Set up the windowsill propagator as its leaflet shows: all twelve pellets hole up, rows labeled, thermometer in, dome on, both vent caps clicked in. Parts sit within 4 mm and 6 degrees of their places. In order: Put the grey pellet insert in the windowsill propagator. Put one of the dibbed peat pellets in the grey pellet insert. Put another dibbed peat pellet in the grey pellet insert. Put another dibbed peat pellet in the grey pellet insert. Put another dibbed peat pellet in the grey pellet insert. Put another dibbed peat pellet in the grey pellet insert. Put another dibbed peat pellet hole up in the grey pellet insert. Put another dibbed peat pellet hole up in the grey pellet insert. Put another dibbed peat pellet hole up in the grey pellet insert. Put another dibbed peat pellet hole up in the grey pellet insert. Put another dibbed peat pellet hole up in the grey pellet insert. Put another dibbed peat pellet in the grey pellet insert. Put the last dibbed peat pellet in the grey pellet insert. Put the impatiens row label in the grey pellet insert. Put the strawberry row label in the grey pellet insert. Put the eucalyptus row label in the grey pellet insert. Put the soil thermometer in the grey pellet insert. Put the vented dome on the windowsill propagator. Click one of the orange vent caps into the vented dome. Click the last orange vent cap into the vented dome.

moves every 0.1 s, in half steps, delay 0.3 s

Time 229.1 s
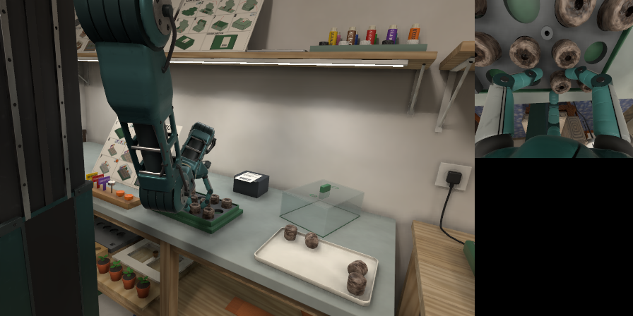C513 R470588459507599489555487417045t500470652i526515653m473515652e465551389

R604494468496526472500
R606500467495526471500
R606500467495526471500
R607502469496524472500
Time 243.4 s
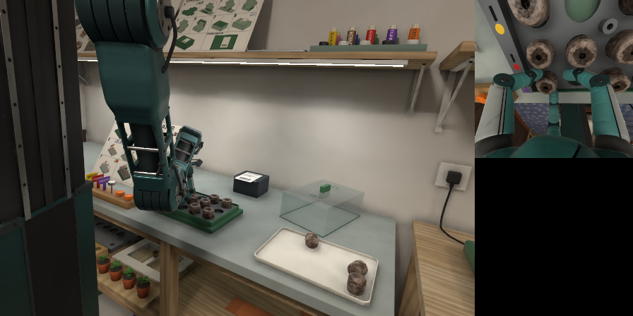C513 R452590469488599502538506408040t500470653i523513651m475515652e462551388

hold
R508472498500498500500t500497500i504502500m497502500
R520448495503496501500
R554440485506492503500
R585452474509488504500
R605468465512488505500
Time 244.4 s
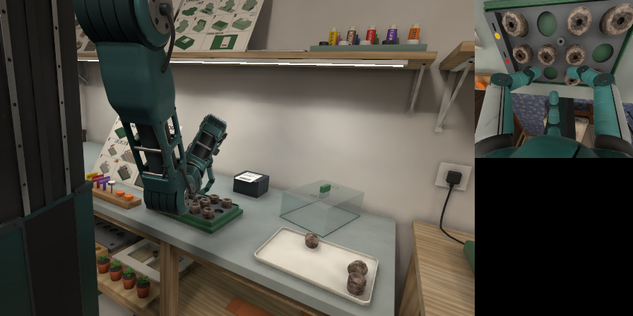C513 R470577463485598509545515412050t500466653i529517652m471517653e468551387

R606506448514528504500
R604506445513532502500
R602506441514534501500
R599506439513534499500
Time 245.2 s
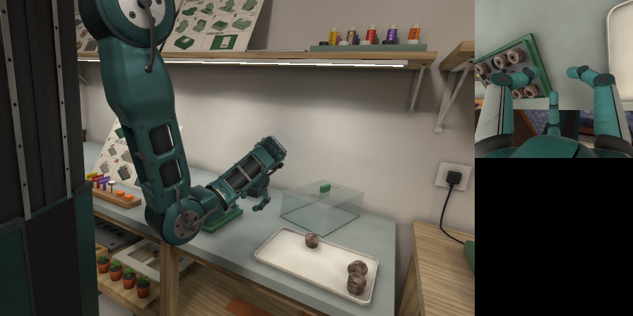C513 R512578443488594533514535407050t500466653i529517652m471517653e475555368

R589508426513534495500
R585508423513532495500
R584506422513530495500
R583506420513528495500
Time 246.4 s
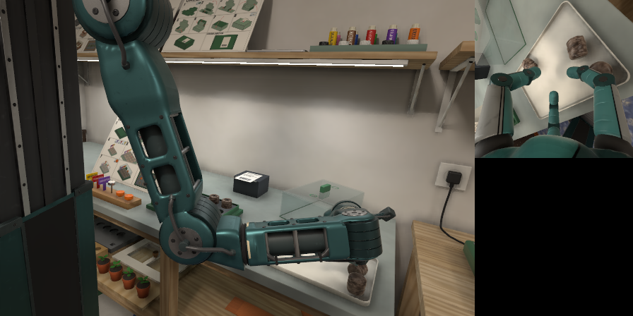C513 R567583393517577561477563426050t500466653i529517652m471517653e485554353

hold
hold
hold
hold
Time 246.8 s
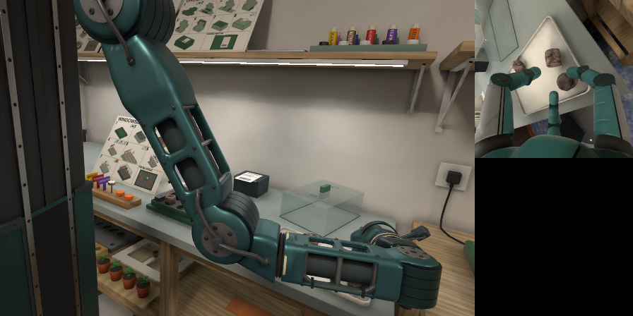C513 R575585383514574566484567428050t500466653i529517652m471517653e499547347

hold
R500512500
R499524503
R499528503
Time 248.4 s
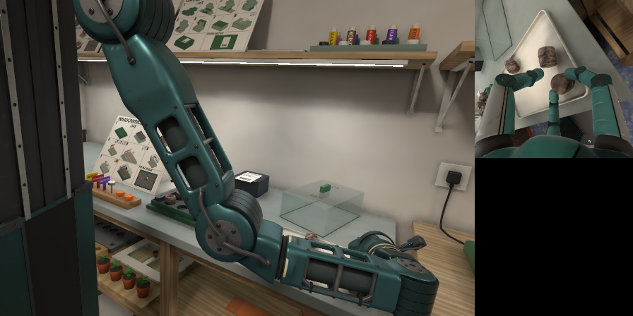C513 R575591384513574565485567427040t500473653i525515652m476514653e501546346

hold
hold
hold
R501494502491500501500
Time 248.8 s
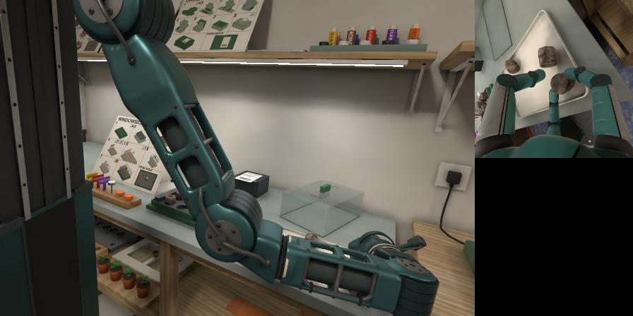C513 R575591384513574565485567427036t500476652i525514652m477513652e501546346

R500488504483502503500
R495490507473504506500
R492496509467506507500
R491498512464508509500
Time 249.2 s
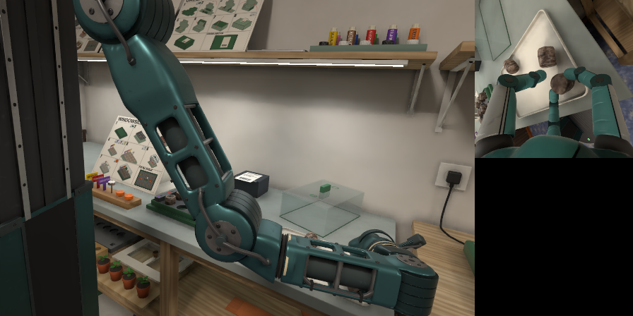C513 R575590384513576564485565426035t500477651i525514652m477513652e501547347

R487500514464508509500
R487502514462510510500
R489504513462510510500
R489506513463510512500
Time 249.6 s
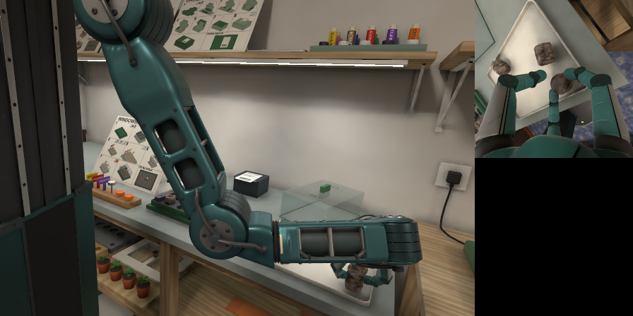C513 R573590385511590542477544413035t500477651i525514652m477513652e497549351

R489506513463508512500
R489506513463508512500
R490506515466508513500
R495508515474508511500
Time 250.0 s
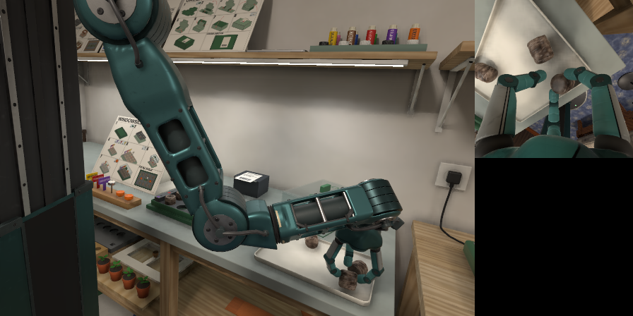C513 R570591387505599516469517407035t500477651i525514652m477513652e497549357

R498510517482504506500
R506516522492502502500
R507522524t500499500
R506516515500500500500t500498500i497499499m502499499
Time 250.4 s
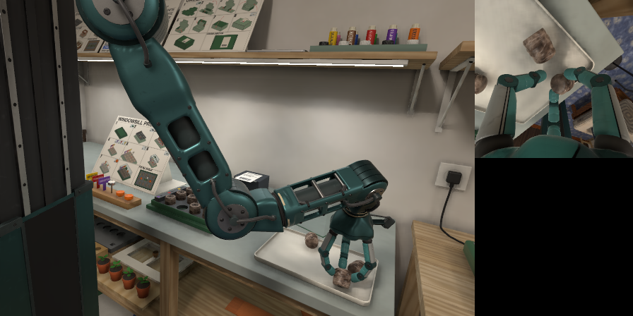C513 R569593389497600494463494407035t500477651i524514652m477513652e500547363

R504506507t500495501i500500501m499500500
R501500502t500494501i501501501m497502501
hold
Ri501501500m498501500
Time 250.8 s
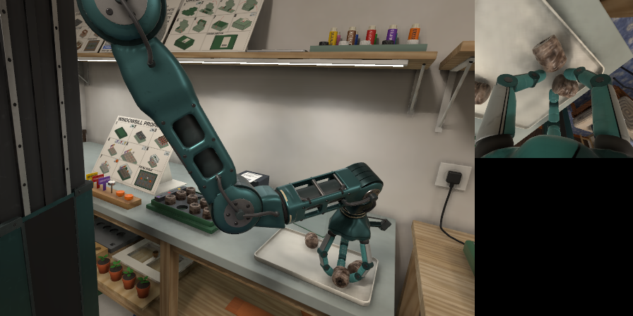C513 R570596393496600492463491408036t500475651i524514652m477513652e502546366

hold
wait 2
R498498497505500497500t500498500i501501500m498501500
R499498494515500494500
R498496492525500490500
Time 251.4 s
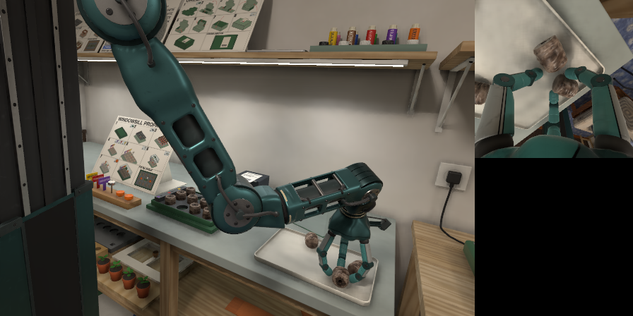C513 R570596393497600492463492408043t500470652i526515653m474515652e501546366

R495496491530500487500
R496494489533500485500
R496496489534500487500
R497496490534500487500
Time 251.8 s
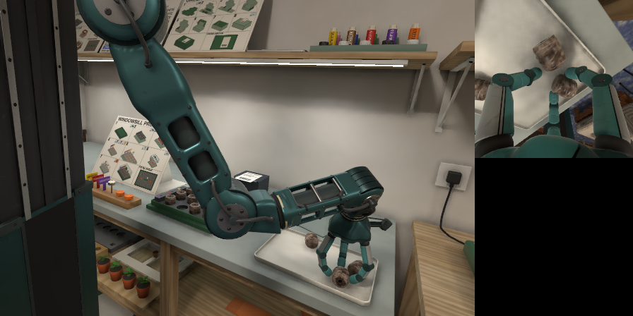C513 R570596393500600499463499407046t500469652i527516653m473516652e498548363

R495498491536500486500
R494498490536500486500
R496498489534500487500
R496500489534500487500
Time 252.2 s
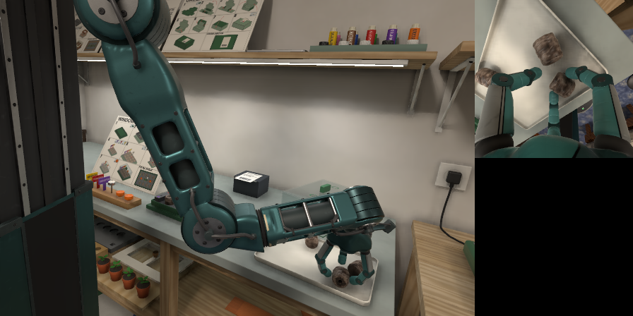C513 R569594391510596525464527411047t500468652i527516653m472516652e491552357

R496500489536500486500
R496502489536500486500
R496502489535500485500
R496502489533500485500
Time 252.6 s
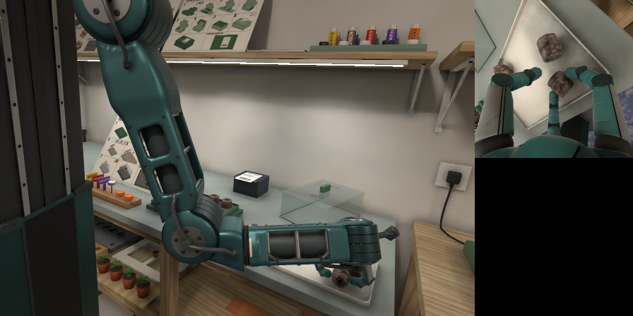C513 R568593390519585548468552421047t500468652i527516653m472516652e486553353

R496502489534500487500
R497502490532500488500
R495502491528500488500
R496502493523500491500
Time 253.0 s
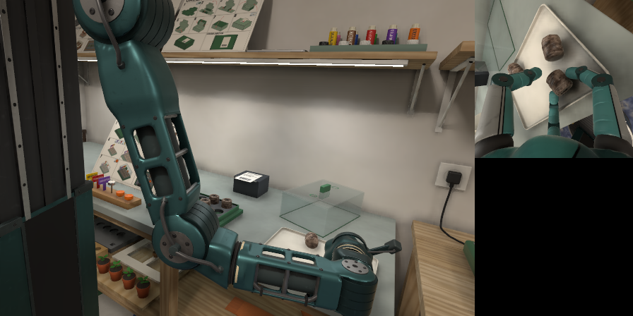C513 R568593388527570566474571435047t500468652i527516653m472516652e484554350

R498502497515500494500
R501500497508500498500
hold
R500502500
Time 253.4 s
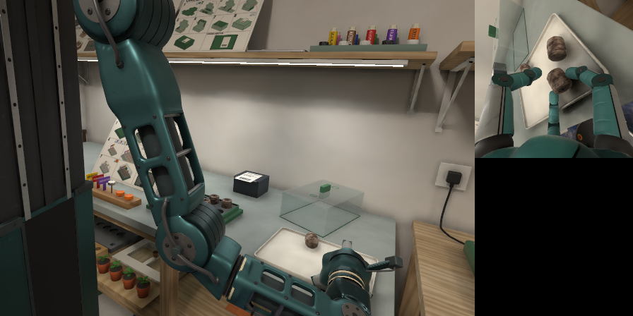C513 R567593387532552579481585452047t500468652i527516653m472516652e486553348

hold
hold
R498500501499502498500
R498500501499506498500
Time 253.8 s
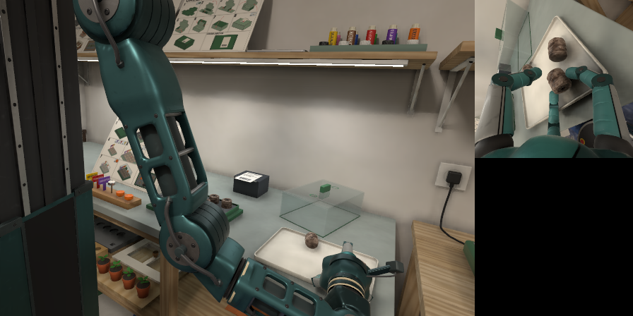C513 R567593386533547582482588457047t500468652i527516653m473516652e487553347

R497502499500508500500
R499502498502508499500
hold
R500500500
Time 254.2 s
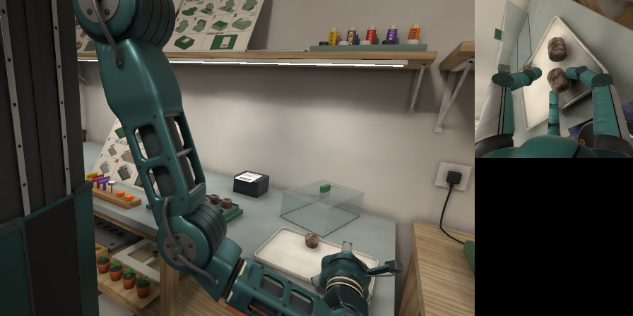C513 R567593386534547581482588456046t500468652i527516653m473516652e486553348

Rm498501501
Rt500505500i495497500m503498501
Rm504498500
Rt500505500
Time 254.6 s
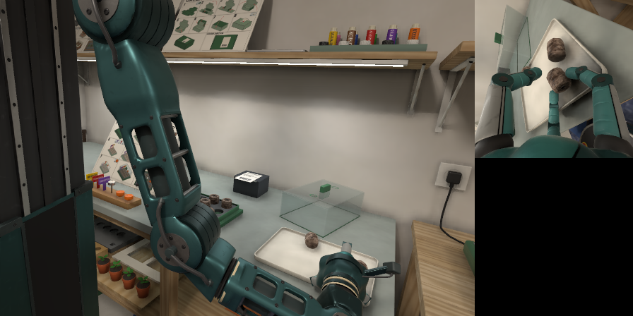C513 R567593386538547580480588458046t500468652i527516653m474515652e484554348

Rt500502499i496498498m504498498
Rt500502499i496497498m505497498
Rt500501501i499499500m502499500
Rt500500501i499499500m502499500
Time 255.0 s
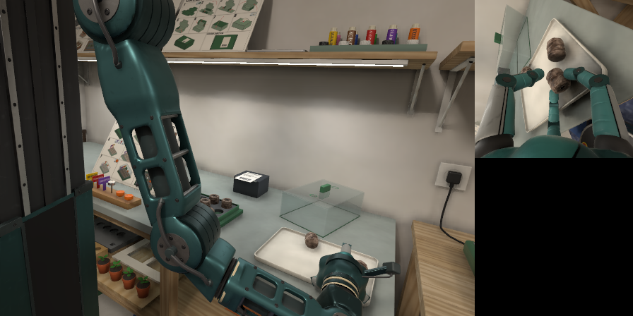C513 R567593386538547580480588458039t500473652i524514653m475514653e484554348

hold
Rm503498500
Ri497498499
R495490507497500502500m503498499
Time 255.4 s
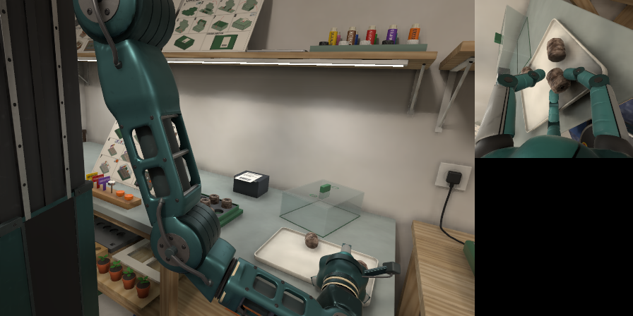C513 R567593386538547580480589458038t500474653i524514653m476514653e484554348

R489474520490498503500m504498499
R473466545483494507500i496498499
R457466569476492511500
R443472586469490514500m504498498
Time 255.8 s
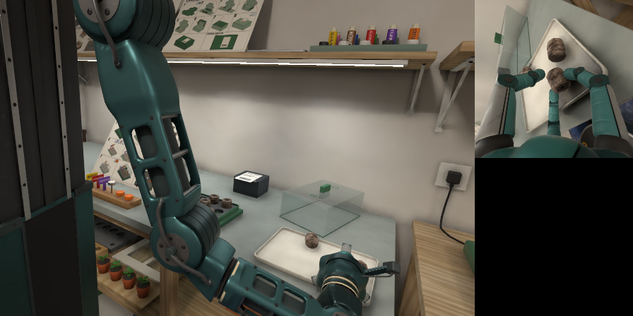C513 R567592386537547580480588457037t500474653i524514653m476514653e483554349

R439474591466488513500i496497499
R438478589466488513500
R434482586468486512500i495497498
R432484586467486510500m504497498
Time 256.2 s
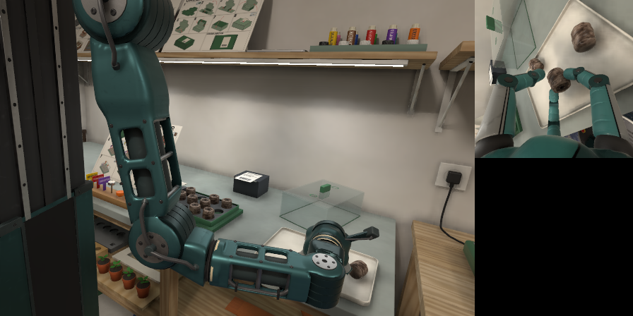C513 R560587397531560574477580445037t500474653i524514653m477514653e472557354

R431484584467486510500
R428486583464486509500i495497498m505497498
R426488580464486509500
R423490579466486508500i494497498
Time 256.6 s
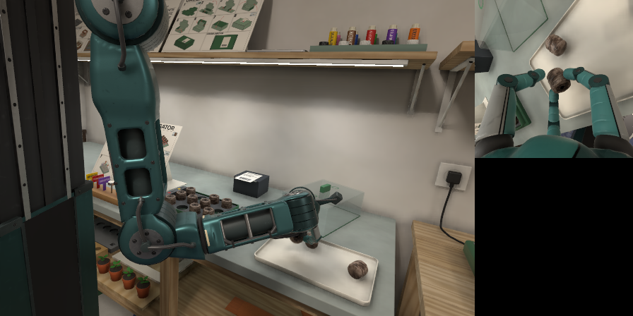C513 R544583417517581556477559422037t500474653i523513653m477514653e467557357

R422492577466486508500
R420494574465486507500m506497498
R417494573464486505500
R414494570464486505500
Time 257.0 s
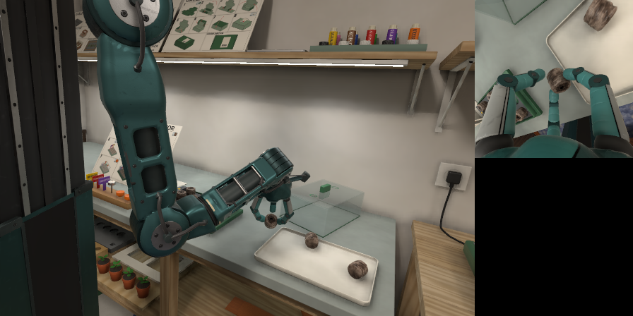C513 R529581433507594534483535408037t500474653i523513653m477513653e470557363

R413494569464488505500i494496497
R412498564464488502500m506496498
R413504562464488502500
R425514550470490501500m507496498
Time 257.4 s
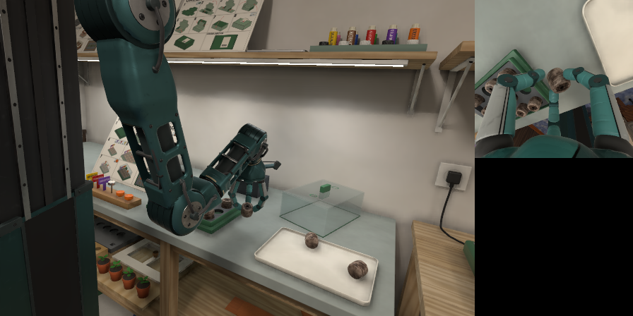C513 R511580448502600509491509401037t500474653i523513653m477513653e474554376

R448524534479494500500
R471524517489496502500i494496498
hold
R498502501m508496497
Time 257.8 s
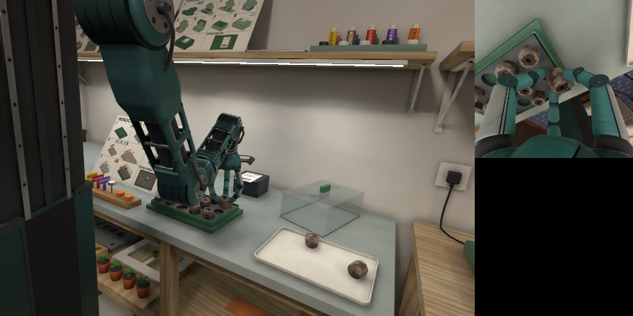C513 R494581459501599484499484401036t500474653i523513652m477514653e473547394

Ri493496498
R500500500500500500500
hold
hold
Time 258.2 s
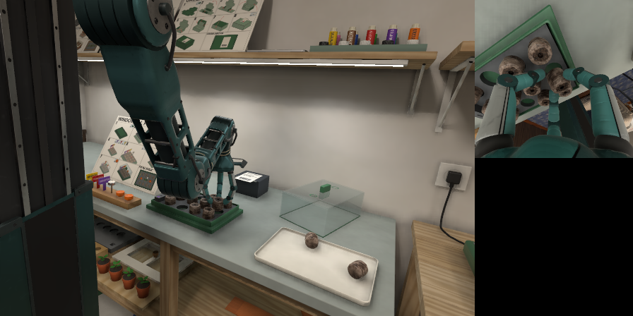C513 R490584461501598479501479402036t500474653i523513652m477513653e472546397

R503512501
R504522500m508495497
R503524501504500500500i492496497
R501518506509500499500
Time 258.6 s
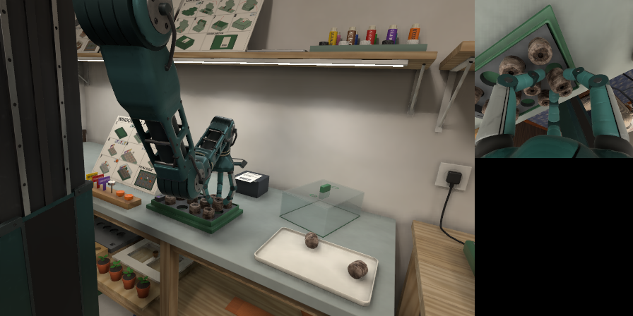C513 R490584462501598479501479402036t500474653i523513653m477513653e472546397

R500510507512500500500
R500506507512500500500t500498500i494497498m506497497
R499504505510500501500t500496500i496498498m504498497
R499502503t500496500i497498498m503498497
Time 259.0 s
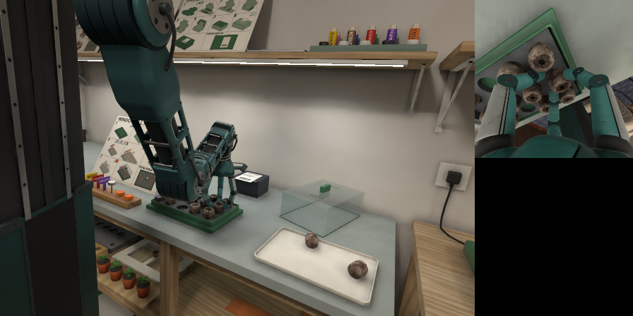C513 R491589462501598482501482402036t500474653i523513653m477513653e472547395

Ri498499498
Rm502499498
Ri499499498
Rm501499500
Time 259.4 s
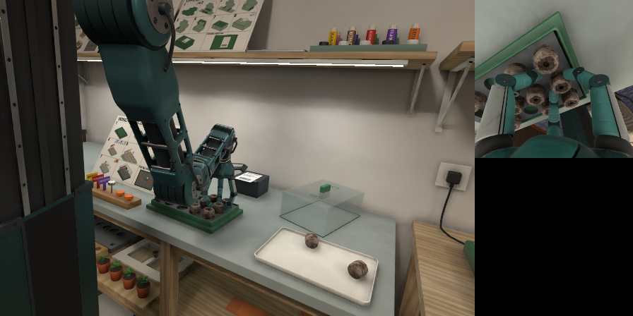C513 R491590464500599488501488401039t500471653i523513652m477513652e471548392

Ri499499499m501500500
Ri499500500
Rm501500500
Ri500500501m500500501
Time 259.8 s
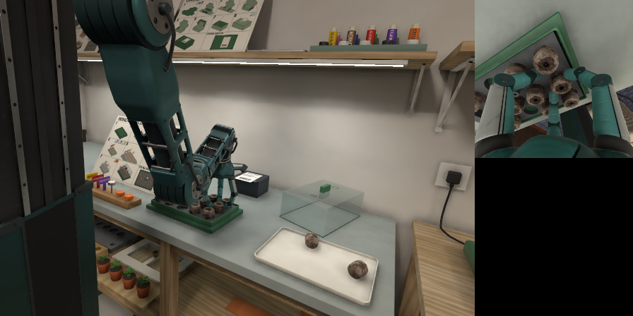C513 R491590464500599488501488401040t500470653i524514651m476514651e471548392

hold
Ri500500501m499500501
Ri501500500
R500496500i501501500m499501500
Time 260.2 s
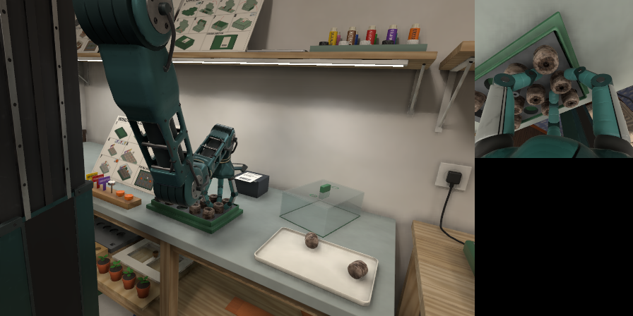C513 R491590464500599488501488401041t500470653i525514651m476514652e471548392

R502474499
R507452496500502500500t500498500i503502501m497501500
R537452484502504499500t500497500i503502500m497502500
R569470467502506499500
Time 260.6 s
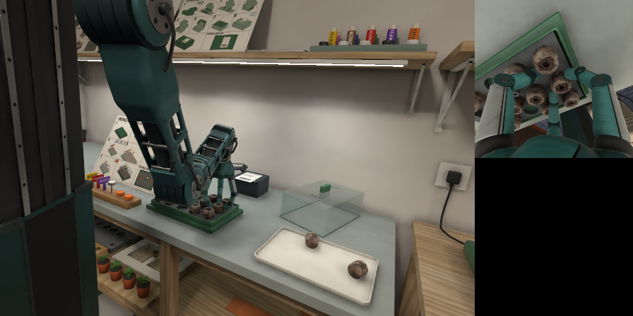C513 R491589464500599488501488401042t500470653i525515652m475515653e471548392

R591486454503508501500
R598496453504508500500
R599500452504508500500
R598502453504508500500
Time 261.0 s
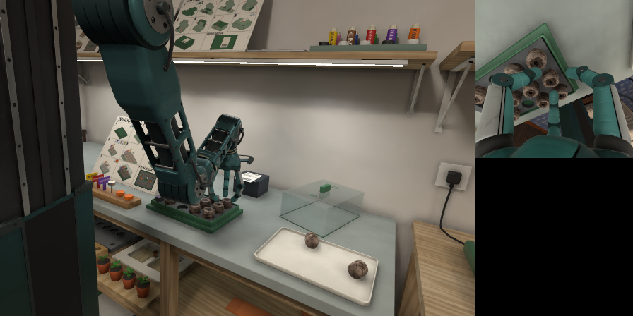C513 R498581460501599489499489401049t500467653i528516652m472516653e474548393

R598500453504508500500
R598500453503508498500
R599500452503508498500
R598500453504508500500
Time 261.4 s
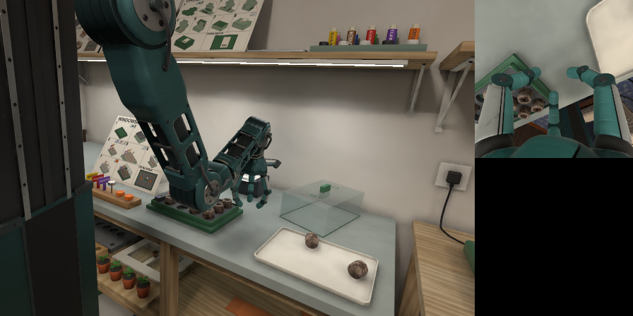C513 R518581451499600493493493401050t500467653i529517652m471517653e482548388

R598500453506508499500
R598500453505508497500
R596502454503508498500
R587508459504508500500
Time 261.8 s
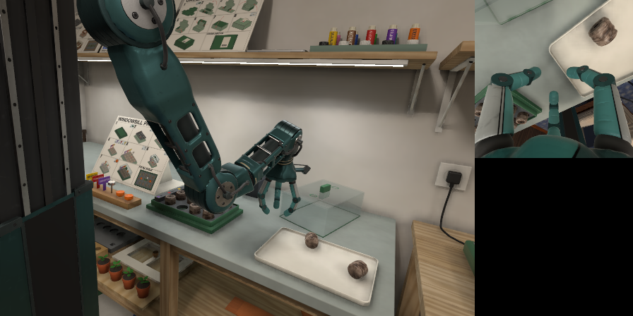C513 R536581442500600495488495401050t500467653i529517652m471517653e491546384

R558526473
R527540487
R505530497
hold
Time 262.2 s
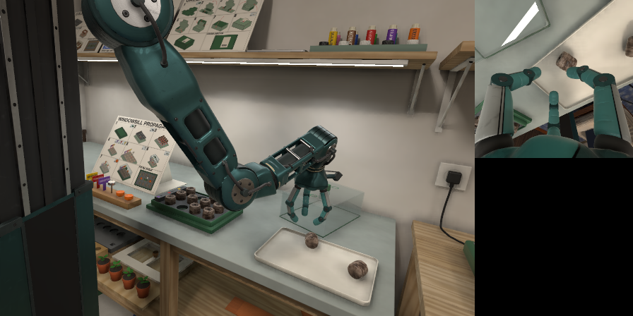C513 R558581432500600499481499402050t500467653i529517652m471517653e501542381

hold
hold
hold
R502516499500508500500
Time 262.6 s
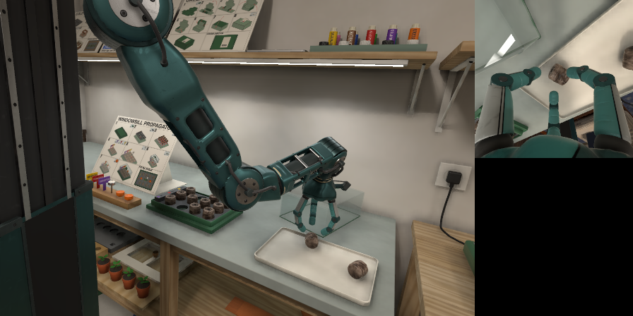C513 R561587430500600500481500402050t500467653i529517652m471517653e502542380

R502532499500514500500
R500542500500512500500
R498538501
R500524500
